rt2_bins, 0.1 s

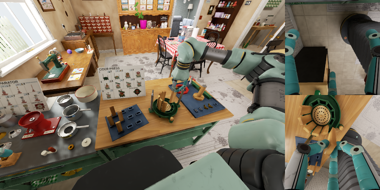R 447 -390 291, 1 -1 -100, -99 15 -1, 8, tips 0 -16 147, 8 7 147, -6 7 146. L 293 378 363, 0 0 -100, 36 -93 0, 142, tips 0 82 147, 71 -41 147, -71 -41 147. Base. Head -22 43. Camera 102 -30 670, 68 -27 -69, -37 -93 0

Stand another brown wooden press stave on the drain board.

0 128 128 116 126 126 128 255 128 128 128 128 128 128 128 128 128 128 128 128 128 128 128 0 128 128 128 128 128 128 128 128 128 128 128 128 128 128
